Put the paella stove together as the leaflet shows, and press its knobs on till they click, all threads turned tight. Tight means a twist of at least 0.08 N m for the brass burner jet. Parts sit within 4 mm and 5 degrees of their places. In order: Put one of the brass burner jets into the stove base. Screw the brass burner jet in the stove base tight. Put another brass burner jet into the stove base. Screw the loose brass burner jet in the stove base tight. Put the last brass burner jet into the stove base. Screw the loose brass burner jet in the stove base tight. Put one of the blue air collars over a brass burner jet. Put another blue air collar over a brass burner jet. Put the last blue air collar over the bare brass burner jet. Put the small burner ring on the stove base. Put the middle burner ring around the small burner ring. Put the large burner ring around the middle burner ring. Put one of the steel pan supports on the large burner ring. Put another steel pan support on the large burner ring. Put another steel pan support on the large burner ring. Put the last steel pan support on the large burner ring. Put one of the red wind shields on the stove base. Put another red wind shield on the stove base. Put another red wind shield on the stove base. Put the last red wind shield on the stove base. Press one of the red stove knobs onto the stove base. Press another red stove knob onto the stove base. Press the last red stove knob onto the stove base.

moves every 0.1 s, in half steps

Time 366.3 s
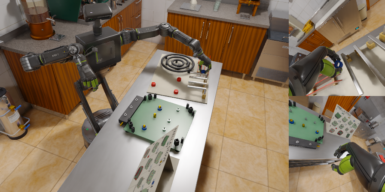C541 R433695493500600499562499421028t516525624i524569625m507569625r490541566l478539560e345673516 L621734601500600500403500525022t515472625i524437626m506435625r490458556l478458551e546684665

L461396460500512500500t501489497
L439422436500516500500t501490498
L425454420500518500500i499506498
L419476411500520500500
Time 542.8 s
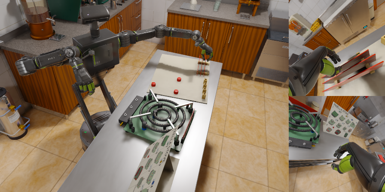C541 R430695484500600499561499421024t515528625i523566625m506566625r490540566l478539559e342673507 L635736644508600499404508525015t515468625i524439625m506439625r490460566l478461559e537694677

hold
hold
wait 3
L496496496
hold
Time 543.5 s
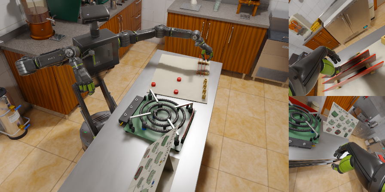C541 R430695484500600499561499421024t515528625i523566625m506566625r490540566l478539559e342673507 L635736643508600499404508525015t515468625i524439625m506439625r490460566l478461559e537694677

L497496497
hold
hold
hold
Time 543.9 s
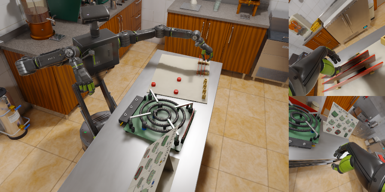C541 R430695484500600499561499421024t515528625i523566625m506566625r490540566l478539559e342673507 L635736643508600499404508525015t515468625i524439625m506439625r490460566l478461559e537694677

L499514501499500499500
L500532503498500496500
L502536504
L501530501
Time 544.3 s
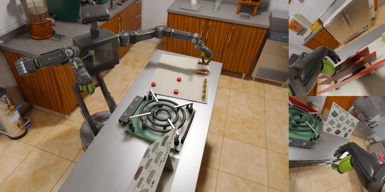C541 R430695484500600499561499421024t515528625i523566625m506566625r490540566l478539559e342673507 L636743643509600498404510525014t515468625i524439625m506439625r490460566l478461559e537695677

L499516499
hold
hold
hold
Lt500495500i500505500m500505500
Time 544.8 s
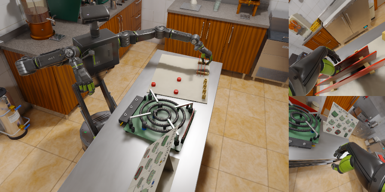C541 R430695484500600499561499421024t515528625i523566625m506566625r490540566l478539559e342673507 L636744643509600498404510525013t515466624i524439625m506439625r490460566l478461559e537695677

hold
Lt500495500i500506500m500505500
Lt500495500i500506500m500505500
Lt500496500i500506500m500505500
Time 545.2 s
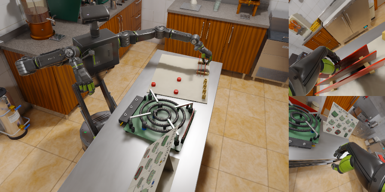C541 R430695484500600499561499421024t515528625i523566625m506566625r490540566l478539559e342673507 L636744643509600498404510525001t515461625i524446626m506445625r490460566l478461559e537695677

Lt501500500i500502500m500505500
Lt501493497i499504498m500502498
Lt502484494i498507497m499504497r500500497l501500497
Lt502478491i497509496m499507496
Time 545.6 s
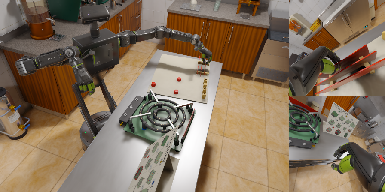C541 R430695484500600499561499421024t515528625i523566625m506566625r490540566l478539559e342673507 L636744643509600498404510525000t515460624i524447626m506446625r490460564l479461558e537695677

Lm499508496r500500497
Li497511495r500500497l501500498
Ll501500498
Lr500500497l500500498
Li498510496r500500497l500500498
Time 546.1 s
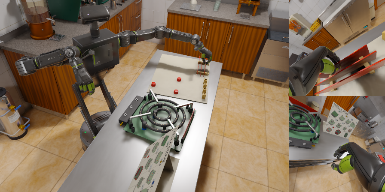C541 R430695484500600499561499421024t515528625i523566625m506566625r490540566l478539559e342673507 L636744643510600498404510525000t514459624i523447625m506446625r491460560l479461555e537695677

hold
L497494503r500499498l500499498
hold
hold
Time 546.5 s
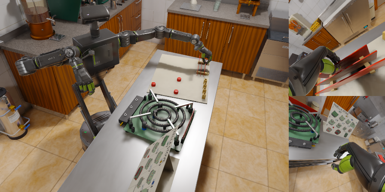C541 R430695484500600499561499421024t515528625i523566625m506566625r490540566l478539559e342673507 L636744643510600498404510525000t515459624i524447626m506446625r490459557l479459552e537695677

Lr499499499l500499499
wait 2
L494480500r500499499l500499499
L494464500
L493452502
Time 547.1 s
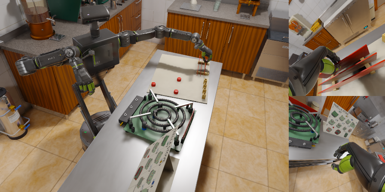C541 R430695484500600499561499421024t515528625i523566625m506566625r490540566l478539559e342673507 L635740643510600498404510525000t515459624i524447626m506446625r490458556l478458551e536695677

L493446502500502500500
L490428493500504500500
L481414479500508500500e501480496
L464422451500518500500e497480500
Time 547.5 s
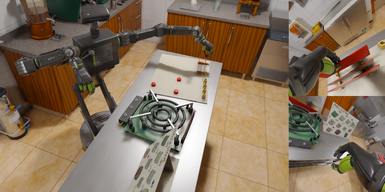C541 R430694484500600499561499421024t515528625i523566625m506566625r490540566l478539559e342673507 L633725640509600497405510530000t514459624i524447626m506446625r490458556l478458551e536692678

L445442428501528501500
L433466414501534501500
L430480408500536503500
L430490405500540503500
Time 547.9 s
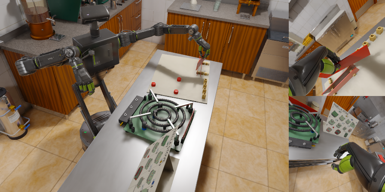C541 R430695484500600499561499421024t515528625i523566625m506566625r490540566l478539559e342673507 L619719621507600496415508552000t515459624i524447626m506446625r490458556l478458551e536691679

L429492404500544503500
L429496404501546501500
L427496403501546501500
L427496405501546501500
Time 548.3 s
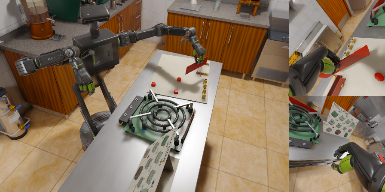C541 R430695484500600499561499421024t515528625i523566625m506566625r490540566l478539559e342673507 L604718600505600495438507578000t515459624i524447626m506446625r490458556l478458551e537690675

L427496405503548503500e515486461
L430496405503548503500e517482453
L430494405501550501500e517486450
L430496405501550501500e519486440
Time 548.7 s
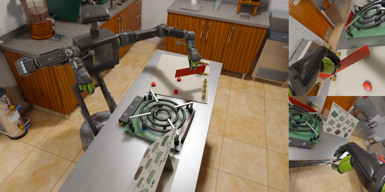C541 R430694484500600499561499421024t515528625i523566625m506566625r490540566l478539559e342673507 L589718580502600496470504595000t515459624i524447625m506446625r490458556l478458551e541688666

L430498405501548501500
L430496405501546501500
L430494405501546501500
L430496405500542500500
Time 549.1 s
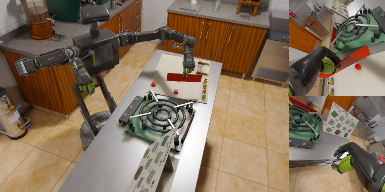C541 R430695484500600499561499421024t515528625i523566625m506566625r490540566l478539559e342673507 L575718559500600498504502600000t515459624i524447626m506446625r490458556l478458551e544686650

L429498407501540499500e504490412
L429500407503540500500t502482493m500509495r500499500e497490408
L432502407501536499500e492494404
L435514412500532500500e488502408
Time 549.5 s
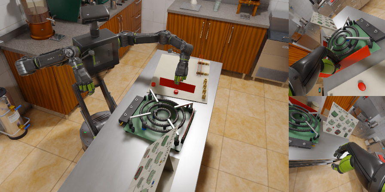C541 R430695484500600499561499421024t515528625i523566625m506566625r490540566l478539559e342673507 L560719538500600499532501595000t515460624i524447625m507447625r490457556l478458551e544684631

L443522426500524500500
L464530454500516500500
L483532481
L496522496
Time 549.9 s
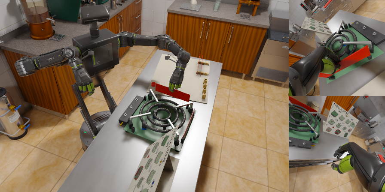C541 R429695484500600499561499421024t515528625i523566625m506566625r490540566l478539559e342673507 L553726529500600500542500591000t515460624i524447625m507447625r490457556l478458551e542687620

hold
hold
hold
hold
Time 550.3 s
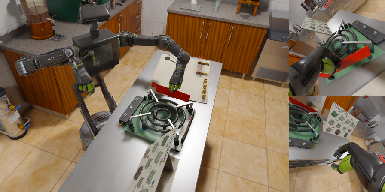C541 R430695484500600499561499421024t515528625i523566625m506566625r490540566l478539559e342673507 L554727529500600499541501591000t515460624i524447625m507447625r490457556l478458551e542687620

hold
hold
L502498507
hold
hold
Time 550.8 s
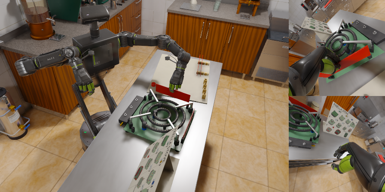C541 R430695484500600499561499421024t515528625i523566625m506566625r490540566l478539559e342673507 L554727529500600499541501591000t515460624i524447625m507447625r490457556l478458551e542687620

hold
L500506508494496506500
L503514514490494510500
L505514513492494509500
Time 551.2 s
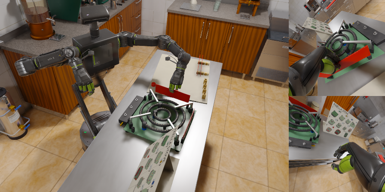C541 R429695484500600499561499421024t515528625i523566625m506566625r490540566l478539559e342673507 L554729530497600496539505592000t515460624i524447625m507447625r490457556l478458551e543690623

L500508506
L497502500
L497500497500502500500
L496500496
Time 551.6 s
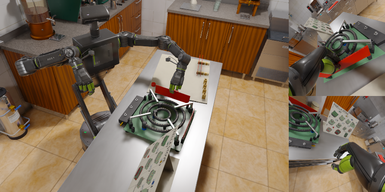C541 R430695484500600499561499421024t515528625i523566625m506566625r490540566l478539559e342673507 L554730530495600494538507592000t515460624i524447625m507447625r490457556l478458551e543691624

L497502497
L500504500
L504506501t503481492m498509495
L504506501
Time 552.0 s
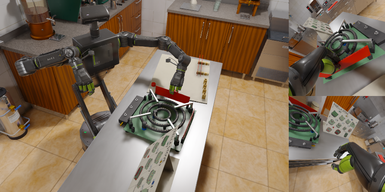C541 R430695484500600499561499421024t515528625i523566625m506566625r490540566l478539559e342673507 L555732530495600494539507592000t515460624i524447625m507447625r490457556l478458551e543692623

L503506500
L503502500
hold
hold
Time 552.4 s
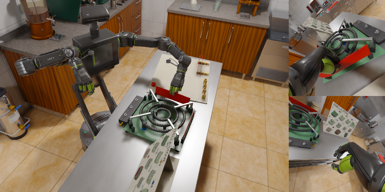C541 R429695484500600499561499421024t515528625i523566625m506566625r490540566l478539559e342673507 L555733529495600494539507592000t515460624i524447625m506446625r490457556l478458551e543692622

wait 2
L501500501
L503502503497500497500
L501502501
L503502500500498497500
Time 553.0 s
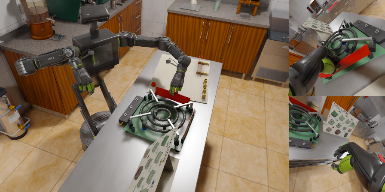C541 R429695484500600499561499421024t515528625i523566625m506566625r490540566l478539559e342673507 L555733529496600493539508592000t515459624i524447625m506447625r490457556l478458551e543693623

L501500499
L501500496499498499500
L501500496499498499500
L501502499
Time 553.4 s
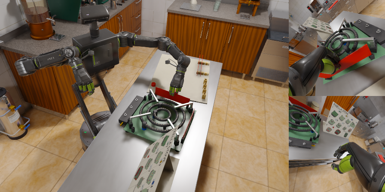C541 R429695484500600499561499421024t515528625i523566625m506566625r490540566l478539559e342673507 L554733528496600493538508592000t515459624i524447625m506446625r490457556l478458551e543693622

L503504503t501482493
L502508507498500496500
L503508508
L503508508497500494500
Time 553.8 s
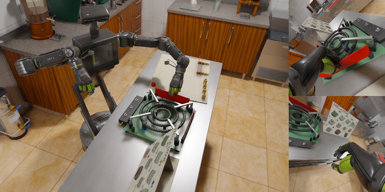C541 R429695484500600499561499421024t515528625i523566625m506566625r490540566l478539559e342673507 L554735529498600493538507592000t515460624i524447625m506446625r490457556l478458551e543693624

L502508507497500494500e502494513
L499510507e502496510
L499508504
L500508503
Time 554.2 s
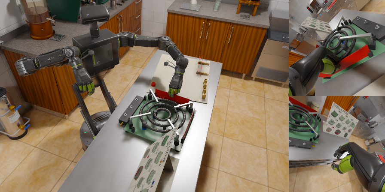C541 R430695484500600499561499421024t515528625i523566625m506566625r490540566l478539559e342673507 L554737529500600492539507592000t515460624i524447625m506446625r490457556l478458551e544693626

L500510503
L500508503
L500508503
L500508503
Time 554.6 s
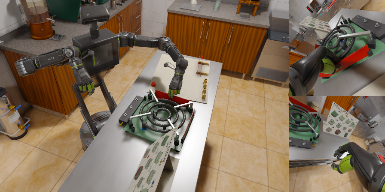C541 R430695484500600499561499421024t515528625i523566625m506566625r490540566l478539559e342673507 L554740530500600492538507592000t515460624i524447625m506446625r490457556l478458551e544694626

L500508503
L499508501
L499510501
L500512503
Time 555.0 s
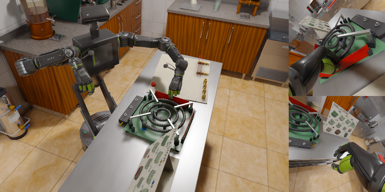C541 R429695484501600499561499421024t515528625i523566625m506566625r490540566l478539559e342673507 L554741529500600491538508592000t514460624i524447625m506447625r490457556l478458551e544695626

L500514503
L500496503
hold
hold
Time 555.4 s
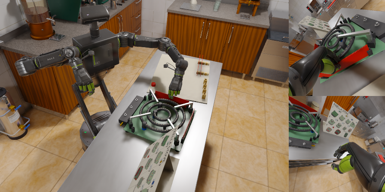C541 R430695484500600499561499421024t515528625i523566625m506566625r490540566l478539559e342673507 L554741529500600492539508592000t514460624i524447625m506447625r490457556l478458551e544695626

hold
hold
hold
L500474503
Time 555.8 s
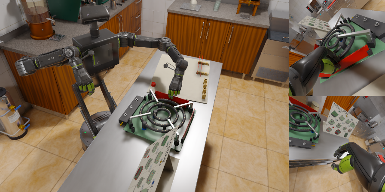C541 R430695484500600499561499421024t515528625i523566625m506566625r490540566l478539559e342673507 L554741530500600492538507592000t514460624i524447625m506447625r490457556l478458551e544695626

L500450503
L500438503
L497448503
L497468503
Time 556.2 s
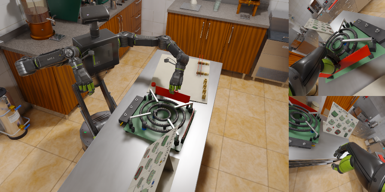C541 R430695484500600499561499421024t515528625i523566625m506566625r490540566l478539559e342673507 L554730530500600492538508592000t514460624i524447625m506447625r490457556l478458551e544691626

L499486501
hold
hold
hold
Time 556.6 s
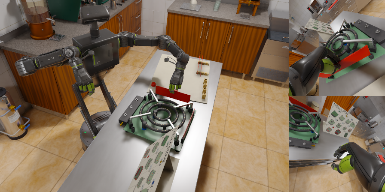C541 R430695484500600499561499421024t515528625i523566625m506566625r490540566l478539559e342673507 L554730530500600492538508592000t514460624i524447625m506447625r490457556l478458551e543691625

hold
hold
L499496504500500506500
L497496506503500511500
L497500506
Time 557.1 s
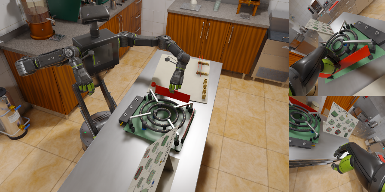C541 R430695484500600499561499421024t515528625i523566625m506566625r490540566l478539559e342673507 L554729530496600493538508592000t514460624i524447625m506447625r490457556l478458551e543691625

L497504503
L497504500
hold
L497498497
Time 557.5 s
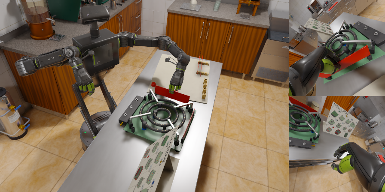C541 R430695484500600499561499421024t515528625i523566625m506566625r490540566l478539559e342673507 L554731530495600493538508592000t514460624i524447625m506447625r490457556l478458551e543692624

L498500496500502500500
L501504499
L504506501500498500500
L504506501
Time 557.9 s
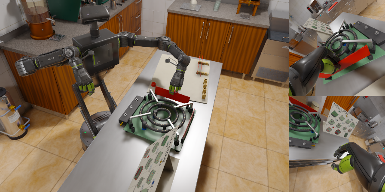C541 R430695484500600499561499421024t515528625i523566625m506566625r490540566l478539559e342673507 L554732529495600493538508592000t514460624i524447625m506447625r490457556l478458551e543692623

L504506501
hold
hold
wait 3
L500500503499500499500
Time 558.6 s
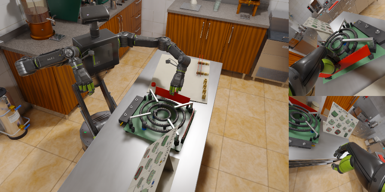C541 R430695484500600499561499421024t515528625i523566625m506566625r490540566l478539559e342673507 L555733529495600493538508592000t514460624i524447625m506447625r490457556l478458551e543693623

L500502503498500496500
L499504504497500494500e502492507
L497506506496500493500e503494514
L497506506497500494500e502502513
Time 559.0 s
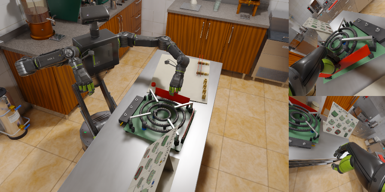C541 R429695484500600499561499421024t515528625i523566625m506566625r490540566l478539559e342673507 L554734529499600492538508592000t515460624i524447625m506447625r490457556l478458551e544692625

L497506503
L497510503
L497508503
L497508503
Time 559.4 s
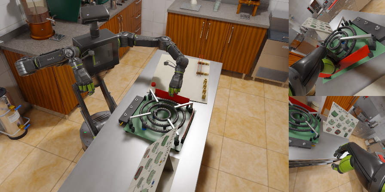C541 R430695484500600499561499421024t515528625i523566625m506566625r490540566l478539559e342673507 L554737529500600491538508592000t514460624i524447625m506447625r490457556l478458551e544693626

L499508501
L499508501
L499508501
L500508503
